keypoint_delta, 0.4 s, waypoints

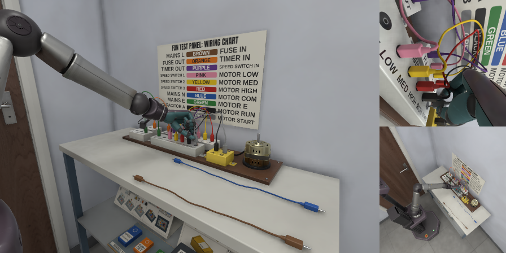R 13 223 702, 65 68 -34, 60 -18 78, 0, tips 10 35 124, 16 56 126, 6 45 63, -10 43 56, -22 42 51. Base. Camera 302, 0 25 97, 100 0 0

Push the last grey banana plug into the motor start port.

R500503500503501504497503496t507518494i503481493m500500502r499498502l501500501 B500500500
